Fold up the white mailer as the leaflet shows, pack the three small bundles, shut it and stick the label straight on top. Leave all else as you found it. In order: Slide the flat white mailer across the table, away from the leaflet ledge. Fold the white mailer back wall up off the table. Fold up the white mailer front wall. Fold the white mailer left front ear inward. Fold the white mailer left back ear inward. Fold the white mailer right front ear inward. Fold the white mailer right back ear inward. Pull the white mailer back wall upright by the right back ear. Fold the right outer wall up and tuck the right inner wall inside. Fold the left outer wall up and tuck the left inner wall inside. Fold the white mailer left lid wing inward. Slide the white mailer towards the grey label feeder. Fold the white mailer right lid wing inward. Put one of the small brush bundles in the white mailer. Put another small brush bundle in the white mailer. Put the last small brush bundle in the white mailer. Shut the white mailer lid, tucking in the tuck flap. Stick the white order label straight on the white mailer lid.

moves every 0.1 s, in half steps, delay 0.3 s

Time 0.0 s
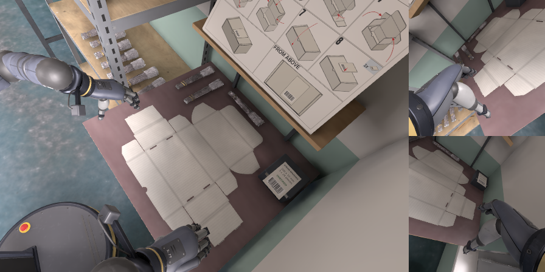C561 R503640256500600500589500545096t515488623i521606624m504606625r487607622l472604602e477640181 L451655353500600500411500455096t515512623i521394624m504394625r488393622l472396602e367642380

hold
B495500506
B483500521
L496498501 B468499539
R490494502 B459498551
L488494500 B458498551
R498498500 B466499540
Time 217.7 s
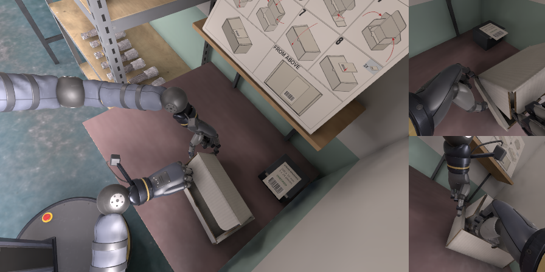C561 R507660304550583525574444537000t515540624i518551625m506544568r490541560l479541555e464650202 L522668323500585447406482472045t515494624i515412626m506456574r490460565l478460559e421638356

R502502502
R509506505498500502500 L498500498
R522508511497500505500 L498500498500502502500
R540506520495500509500
R546502523496500511500
R529502516497500509500
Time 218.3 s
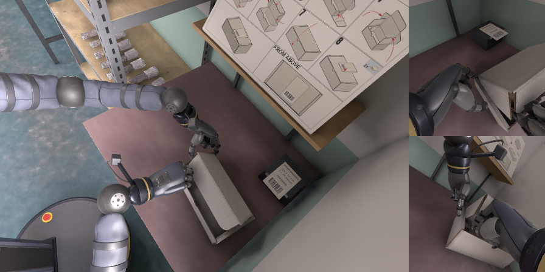C561 R508661304549583525574445538000t514540624i518551626m506543568r490541560l479541555e465650204 L522667323500585447406482472045t515494624i515412626m506456574r490460566l478461559e421638356

R496500499498500502500t501504499
R452498475503500493500e485514472
R417496458505498491500e472524454
R403494452503498493500i500498499e466526453 Li501504500
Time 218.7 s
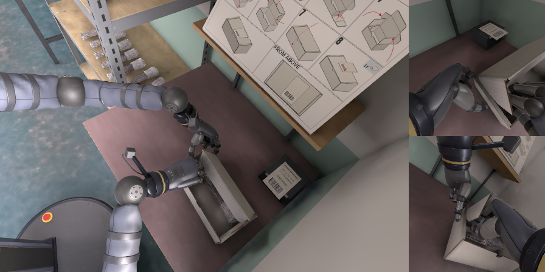C561 R515662308545586523577450539000t514540624i518551626m507543568r490541560l479541555e467648207 L522667323499585447406482473045t515494624i515411625m506456574r490460566l478461559e421637356

R410480455501500496500t501503499e470520466
R434448468500500500500t500499499i499502500m500500502r500500502l500500501e491506491 Li501500499
R463426482497500505500t500494500i499508501m500500505r500499504l500499504e510494515
R480436491t500489501i499513501m500500506r500499505e516490522 Li500498500
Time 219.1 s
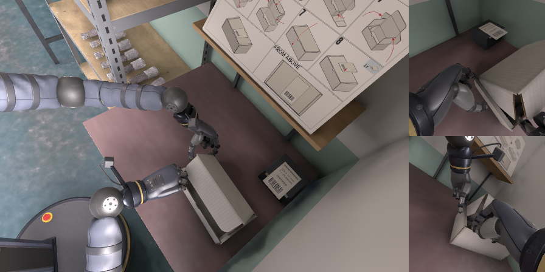C561 R498660299549583525574445538000t514540624i518552626m506544568r490541560l479541555e461653198 L522668323498585447406481473043t515494624i515416626m506456574r490460566l478461559e421637356

R491458495499500504500t500491501i498510500r500499503l500498503e513490518 Li499497500
R496480499r500500502l500500501 Li499497500
Ri499501500l500500501
Rt501500500
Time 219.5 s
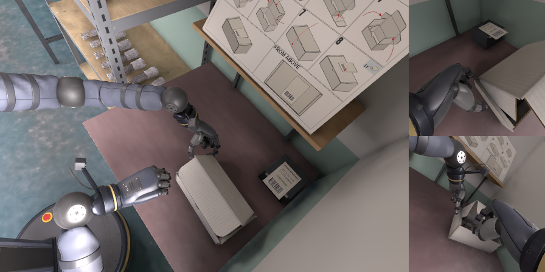C561 R491648296548584524575446538001t514535624i517559626m506543573r490540564l479540558e463652200 L522668323498585447406481473043t515495624i516415625m506456574r490460566l478461559e421637356

hold
R506498501t500499500i499502499 L498498500500498500500
R520490501500498502500 L498494500500492500500
R533484501499494504500t500496500i500504500 L500488500500488500500
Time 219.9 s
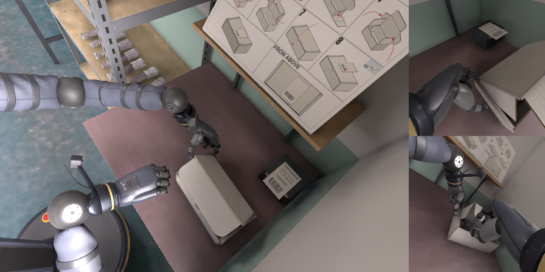C561 R490646296547585524576447539008t515530624i515564626m507544574r490540566l478539559e464651202 L522667323498585447406481473045t515495624i515413625m506456574r490460566l478461559e421637356

R539480502499492504500t500497500 L500486498500488500500
R539480504501494504500t500496500i500504500 L500488498500488500500
R539484504501494504500 L501492496500490500500
R539486502501494504500t500496500i499504500 L503496493500494500500
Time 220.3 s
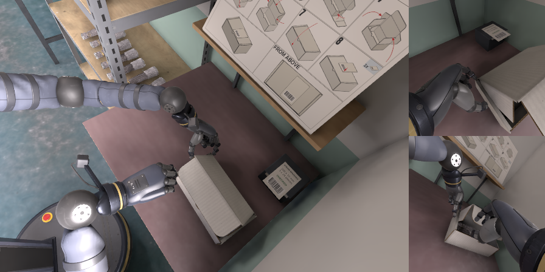C561 R496643296544586525576450542013t515527624i515567626m507544575r490540566l478539560e467648201 L522665323502585447408481466045t515495624i515413625m506456574r490460566l478461559e420638356

R539488502501494504500i500503500e520476489 L504500489
R539492502501494504500t500494500i500506500 L504502489
R537494504501494504500i500505500 L505502491
R531498505500494502500 L503506491
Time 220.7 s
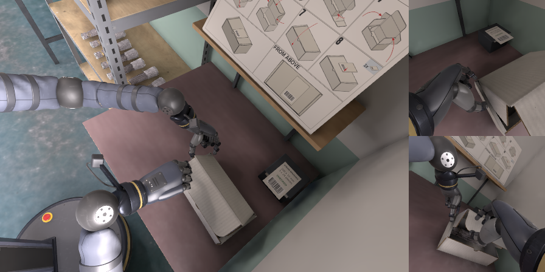C561 R504640297540588527575452544018t515524624i515571626m507544575r490540566l478539560e470645200 L522664322505585447410481461045t515495624i515413625m506456574r490460566l478461559e421638356

R521508507i500501500 L499512494
R513518506 L497516496
R509530507 L495516497
R509538507i500499500
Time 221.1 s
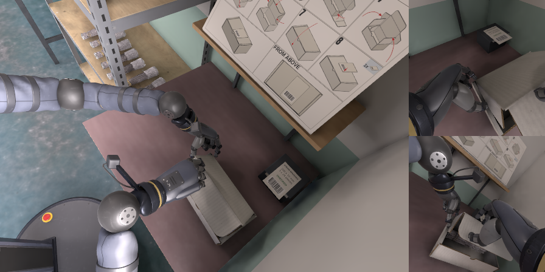C561 R512640298537588529575453548026t515519624i515576626m507544575r490540566l478539560e473641198 L523665320505585447410481461046t516495624i515413625m506456574r490460566l478461559e421638354

R511542506
R513540506502500498500t501501501
R511540506503500495500 Lt497499501
R511540506505500493500 L499514494
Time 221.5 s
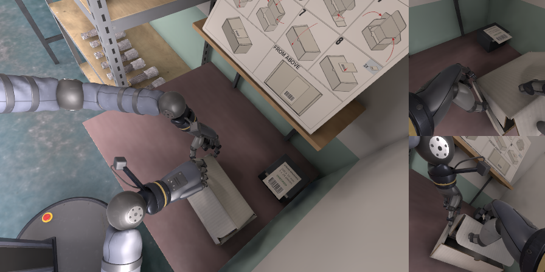C561 R513646299537588529574453548027t514518624i515576626m506544575r490540566l478539560e472643198 L523665320505584446410481462045t517495624i515413625m506456574r490460566l478461559e421639354

R504542501510500486500t501503500e475524484
R497538494513502482500e466528477 Lt496499500
R493530493510502484500t502505499
R495518497506500489500t501505499
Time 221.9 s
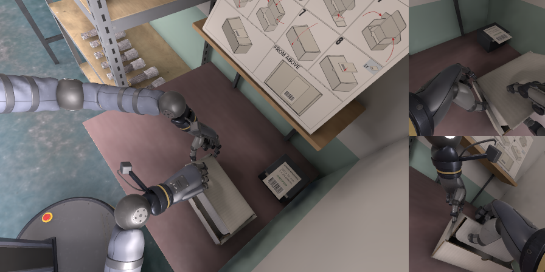C561 R515655300542585532571447546029t514516625i515575626m507544574r490540566l478539560e467648196 L523665320505584446410481462045t517495625i515413625m506456574r490460566l478461559e422639354

R500508498 Lt496498500
Rt501505499
hold
Rm499500499
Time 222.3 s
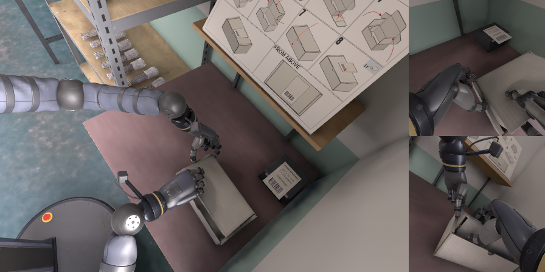C561 R514659300549579536567439542028t515517625i515575626m506544575r490540566l478539560e462651193 L523665320505584446410481462045t516495625i515413625m506456574r490460566l478461559e422639354

R502500500498500502500t501503500i500502500 Lt495498499
R497498494492500513500
R492498489485500523500t500499500i500505500m500499500
R490496487482498527500
R490500487482498527500t499498500
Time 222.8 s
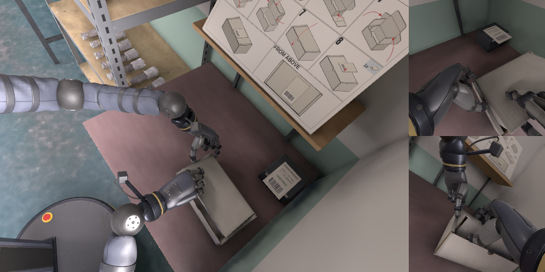C561 R513659299548581535568441543028t516517624i515576626m506544574r490540566l478539560e462651193 L523665320505584446410480462045t516495624i515413625m506456574r490460566l478461559e422639354

R493506491480498529500t499498500
R495512495481498531500t499495500i500500499 Lt496496500
R497516496481500531500i500499500 Lt497496501
R497520496480500527500i500499500e522480523
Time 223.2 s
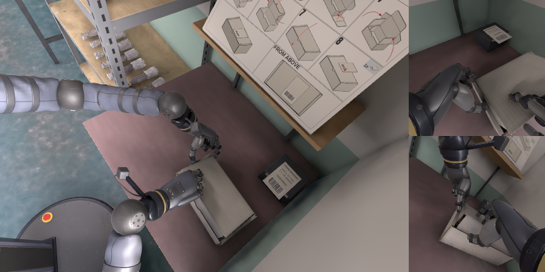C561 R510659296530592524577461550032t516516624i515583626m506543574r490540566l478539560e467647194 L523666320505584446410481462046t515496624i515413625m506456574r490460566l478461559e422639354

R497526496485498521500i500498500e515486516 Lt498496501
R500528498490498514500i500497500e506496509 Lt499496501
R500520498495500509500i500496500e501500506
Lt500496500
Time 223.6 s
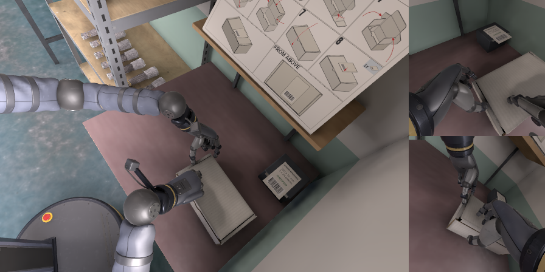C561 R509664295508599510583488555038t515511624i515585625m506543574r490540566l478539560e473642200 L523665320505584446410481462046t515495624i515413625m506456574r490460566l478461559e422639354

Ri501495500 Lt500497500
Ri501494500
R504506499498500500500i501493501 L500508498t500497500
R508482501501500496500 L499492506
R522458501505502491500t500504500i500493500 L497472519t501498500
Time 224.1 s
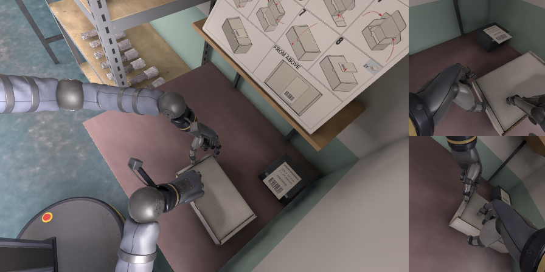C561 R508664295506599509583490555038t515511624i514585625m506543574r490540566l478539560e473642200 L523665320505584446410481462045t516495624i515413625m506456574r490460566l478461559e421639354

R555442501502508489500i500497500 L482450537t500499500
R575450502498514490500t500504500i500498500 L467448546504504499500t499502500
R578472504499514494500t500504500 L467464534512516498500
R570492505499510496500i500495500r500500499 L474482516518526499500
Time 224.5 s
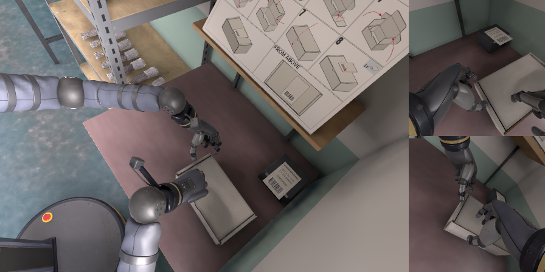C561 R512659295510599510583486554033t515513624i515578625m506543574r490540566l478539560e474641200 L522661323505585447410481462043t516492624i515413625m506456574r490460566l478461559e421638356

R563502502501508496500t501500500i500499500r499500500 L478490503522528501500
R559504503502508498500t500503500i500496500r499500500 L480492499522530501500
R557506503502508498500t500501500i500499500r500500501e511482517 L477494497522530499500
R556506505502508498500t500502500i500497500r501500500 L478494501520530499500
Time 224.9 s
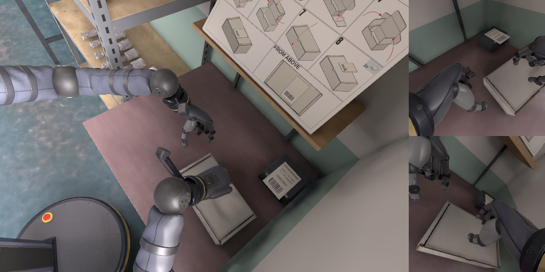C561 R530654296516598508587482546027t515517624i515575626m506543574r490540566l478539560e479635206 L515655329498591458405486474044t515494624i515413625m506456574r490460566l478461559e418633363

R554506506500508498500t500502500i500500499 L478494501520530501500
R556504505500508498500t500504500i500497500 L478496499522530501500i500502501
R557504503502508498500i500495499 L478496499522530499500t500495500i500507500r500500499
R555506503502508498500t500501500i499500500 L478494499522530499500t499500500i500502500r501500500
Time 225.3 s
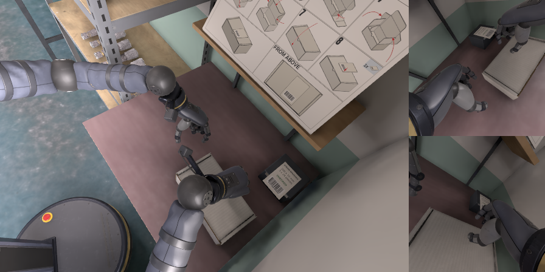C561 R541655297517598508589482541025t515518624i515574626m506543574r490540566l478539560e480632209 L510653330491596472401489492044t515494624i515413625m506456574r490460566l478461559e418631365

R555510503502508498500t500503500i500498500 L478494499520528501500t500499500r501500500
R547522503502506498500t500501500i500501500 L480496499518524501500r500500501
R526552500t500504499i500496499 L488498500510516500500r499500500
R503564495500502498500t500499500i499500500 L496498499504506499500
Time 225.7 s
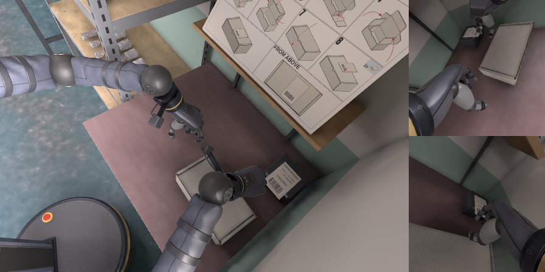C561 R554656298518598507591481536021t515521624i515571625m506543574r491540566l478539560e482628216 L505652330488599491401489513041t515492624i515416625m506456574r490460566l478461559e417628368

R484542488t500499500
R473512484i500501501
R471502480e496516464
R475494484501500496500
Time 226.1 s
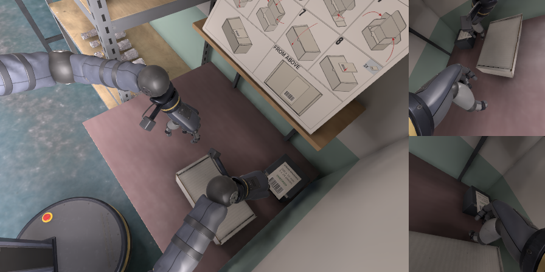C561 R558667297519598507592480533018t515524624i515571625m506543574r491540566l478539560e481629219 L503652331487599499403488521041t515492624i515415625m506456574r490460566l478461559e417626369

R491466491504500487500t500497501 L500500500
R506446501507498479500t500501500i500497499
R520458501504496471500t500507499i500493498m500500499r499500499l501500499 L498500500
R528482498501494467500t500502500i500499500l501500500
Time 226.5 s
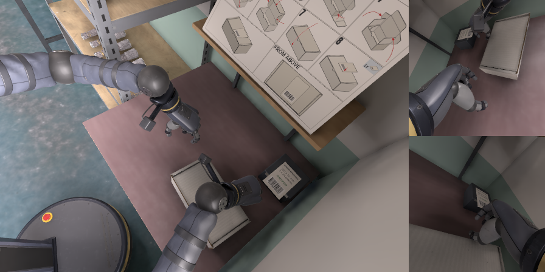C561 R553664294523597508591475533019t515523624i515572626m506543574r491540566l478539560e480633212 L503652331487599499403488521041t515492624i515415625m506456574r490460566l478461559e417627369

R532496495501492467500t500503500i500498500m500501500
R532500495499492468500t500498501i500502501m500501501r500500501
R532502495499492468500t500498500
R532500495499492466500t500501500i499500500
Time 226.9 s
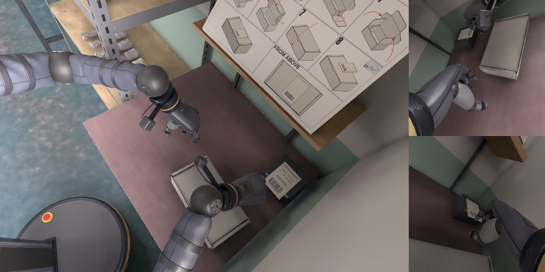C561 R559658294542590511583457535014t515526624i515569625m506543573r490540565l479539559e479634209 L503652331487599499403488521041t515492624i515415625m506456574r490460566l478461559e417627369

R532502495499492466500t500507499i500494499m500500499r500500499l500500499
R528502496499492470500t500501500i500499500m500500501r500501500l500499500
R522500497501494478500i500499500m500500501l500500501e494506501
R512502496500498488500l500500501
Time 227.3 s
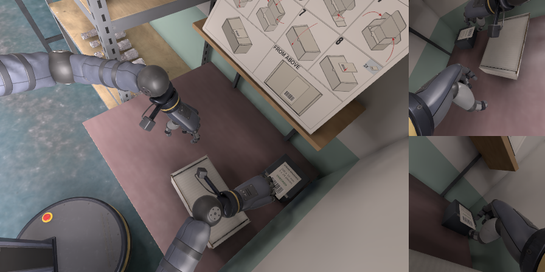C561 R567657293564575514565437541013t515527624i515568625m506544574r490540566l479539559e477637208 L503652331487599499403488521041t515492624i515415625m506456574r490460566l478461559e417627369

R506500497501500494500
hold
R500498500500500500500r500499500
hold
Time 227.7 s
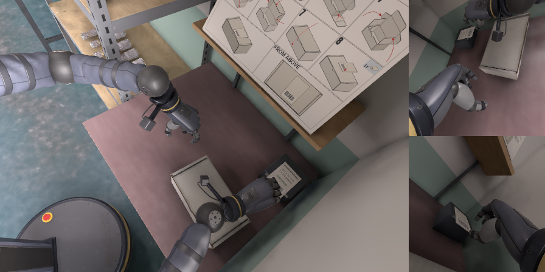C561 R571657292572568516557430543014t515527624i515568625m506543574r490541566l479539560e476638208 L503652331487599499403488521041t515492624i515415625m506456574r490460566l478461559e417626369

hold
R507518503
R513538506
R515542508
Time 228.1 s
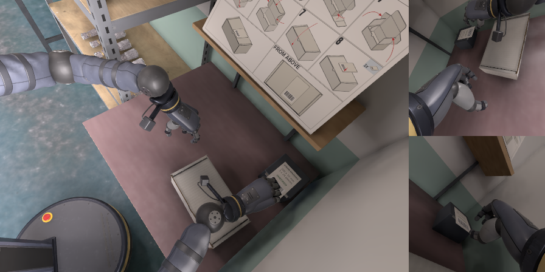C561 R571657292572568516557430543014t515526624i515568625m506543574r490540566l478539560e476638208 L503652331487599499403488521041t515492624i515415625m506456574r490460566l478461559e417627369

R516534510
R516520512
R516506512
R509498509
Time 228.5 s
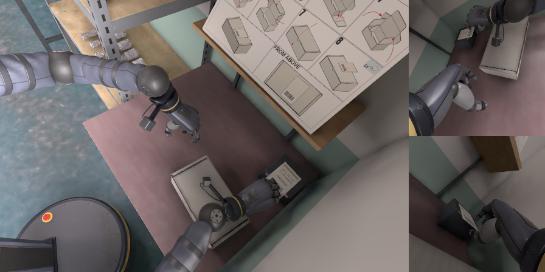C561 R574664294572568516557430543014t515526624i515568625m506544574r490540566l478539560e475640212 L503652331487599499403488521041t515492624i515415625m506456574r490460566l478461559e417627369

hold
hold
Rt500504500i500496500
Rt500505500
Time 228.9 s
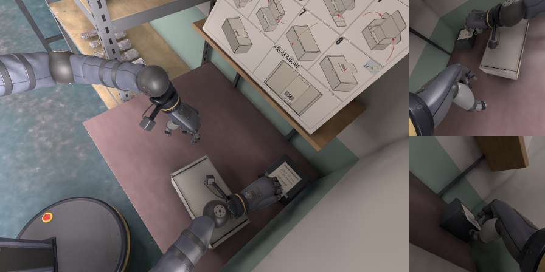C561 R576666296572568516557430543014t515526624i515568625m506544574r490540566l478539560e475638218 L503652331487599499403488521041t515492624i515415625m506456574r490460566l478461559e417626369

Rt500505500i500495500
Rt500504500i500495500
Rt500504500i500495500
Rt500504500i501495500
Rt500504500i501495500
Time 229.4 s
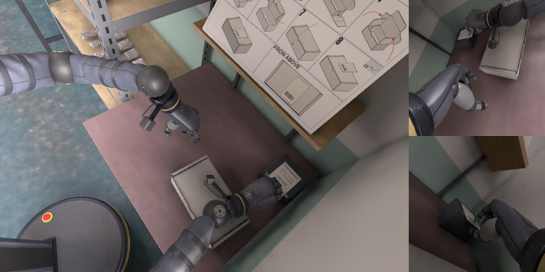C561 R576666296572568516557430543008t515531624i516564625m506544574r490540566l478539560e475638218 L503652331487599499403488521041t515492624i515415625m506456574r490460566l478461559e417626369

Rt500504500i501495500
Rt500505500i499500500
Rt500501499i500497499
Rt500506497i501492497m500500499r500501499l500500499
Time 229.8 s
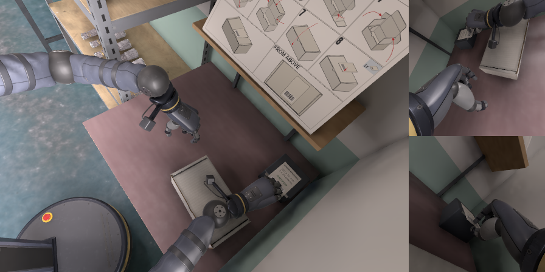C561 R576666296572568516557430543001t515535624i516558626m506544574r490540566l478539560e475638218 L503652331487599499403488521041t515492624i515415625m506456574r490460566l478461559e417626369

Rt501510496i503486495m500500497r500500497l501500497
Rt501513495i503484494
Rt501512496m500500497r500500497l501501497
R500504500m500500497r500500497l501501497
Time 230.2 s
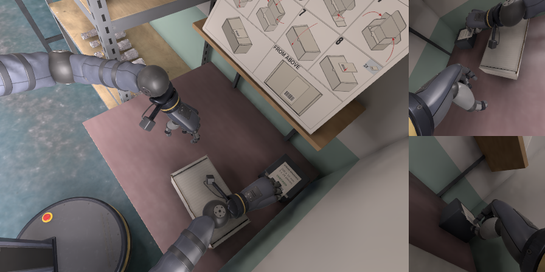C561 R576666296572568516557430543000t515538624i516557626m506544574r490540566l478539559e475638218 L503652331487599499403488521041t515492624i515415625m506456574r490460566l478461559e417626369

Rm500500497r500500497
R500504500m500500497r500500497l500500498
R498494500500500500500m500500497r500500497l500500498
R496482499502500498500
